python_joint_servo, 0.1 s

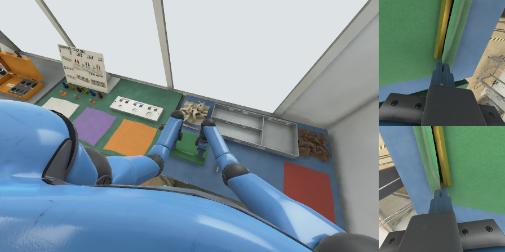R joints -31 27 49 16 -101 -58, 396 43 37, -50 2 -87, 86 -2 -50, 2. L joints 0 14 69 -1 -113 -92, 401 222 36, -50 2 -87, -87 2 50, 2. Torso joints 806. Base. Camera 95 20 896, 49 15 -86, 29 -96 0
right.servo_j([-0.536, 0.474, 0.849, 0.282, -1.767, -1.015])
right.gripper.move(0.002)
left.servo_j([0.006, 0.238, 1.207, -0.023, -1.967, -1.606])
left.gripper.move(0.002)
torso.move(0.806)
base.move(0.000, 0.000, 0.000)

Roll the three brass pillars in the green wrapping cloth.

right.servo_j([-0.537, 0.473, 0.851, 0.282, -1.768, -1.015])
right.gripper.move(0.005)
left.servo_j([0.005, 0.237, 1.209, -0.024, -1.967, -1.606])
left.gripper.move(0.005)
